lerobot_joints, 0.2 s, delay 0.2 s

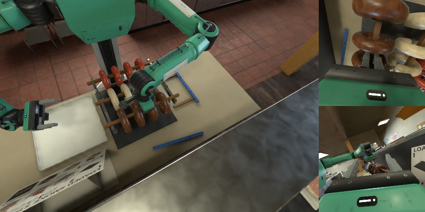R joints 66 84 -100 111 39 61 49, 495 -325 311, 41 83 36, 90 -33 -28, 80. L joints 84 19 -89 93 84 -90 -14, 574 9 208, 0 2 -100, -100 -2 0, 13. Torso joints 682. Base. Camera 885 -121 864, -39 27 -88, 45 89 7
{"right_j1.pos": 65.6, "right_j2.pos": 83.7, "right_j3.pos": -100.1, "right_j4.pos": 110.6, "right_j5.pos": 39.1, "right_j6.pos": 60.6, "right_j7.pos": 48.6, "right_grip.pos": 73, "left_j1.pos": 84.3, "left_j2.pos": 18.6, "left_j3.pos": -89.0, "left_j4.pos": 93.4, "left_j5.pos": 84.3, "left_j6.pos": -90.2, "left_j7.pos": -13.8, "left_grip.pos": 12, "t1.pos": 681.7, "forward.pos": 0.0, "left.pos": 0.0, "turn_left.pos": 0.0}

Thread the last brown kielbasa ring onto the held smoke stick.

{"right_j1.pos": 65.6, "right_j2.pos": 83.7, "right_j3.pos": -100.1, "right_j4.pos": 110.6, "right_j5.pos": 39.1, "right_j6.pos": 60.6, "right_j7.pos": 48.6, "right_grip.pos": 73, "left_j1.pos": 83.9, "left_j2.pos": 18.6, "left_j3.pos": -89.6, "left_j4.pos": 93.4, "left_j5.pos": 83.8, "left_j6.pos": -89.5, "left_j7.pos": -13.8, "left_grip.pos": 0, "t1.pos": 682.0, "forward.pos": 0.1, "left.pos": 0.0, "turn_left.pos": 0.0}
